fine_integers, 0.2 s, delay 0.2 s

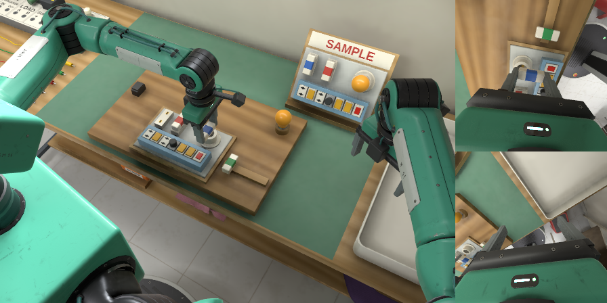R 604 -361 218, 0 1 -100, -28 -96 -1, 110. L 521 44 118, 2 0 -100, -98 -18 -2, 53. Camera 68 -449 942, 43 40 -81, 64 -77 -4
60364,-36084,21833,-31048,4397,32,11000,52111,4443,11811,-24087,20001,-173,5300

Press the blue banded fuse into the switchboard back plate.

60362,-36082,21868,-31047,4403,26,11000,51560,15787,11580,-24073,20016,-20,4317
